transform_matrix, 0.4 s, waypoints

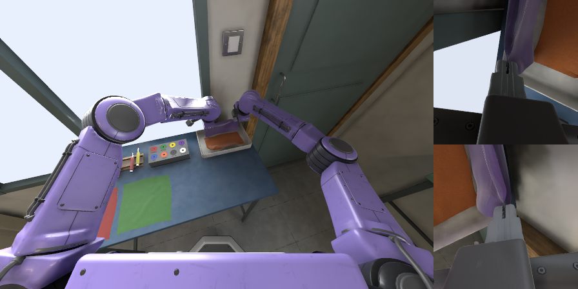R 728 -109 111, 47 13 -87, 84 23 49, 2. L 683 56 109, 47 13 -87, -84 -23 -49, 2. Base. Head 0 52. Camera 126 0 652, 62 0 -79, 0 -100 0
right matrix: -0.263 0.843 0.470 0.728 0.965 0.231 0.126 -0.109 -0.002 0.487 -0.874 0.111; gripper: 0.002
left matrix: 0.265 -0.843 0.468 0.683 -0.964 -0.232 0.128 0.056 0.001 -0.485 -0.874 0.109; gripper: 0.002
base: 0.000 0.000 0.000
head: 0.000 0.908

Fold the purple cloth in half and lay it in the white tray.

right matrix: -0.264 0.833 0.486 0.704 0.964 0.230 0.130 -0.116 -0.003 0.503 -0.864 0.094; gripper: 0.001
left matrix: 0.265 -0.835 0.482 0.658 -0.964 -0.228 0.135 0.049 -0.003 -0.500 -0.866 0.092; gripper: 0.000
base: 0.000 0.000 0.001
head: -0.003 0.910
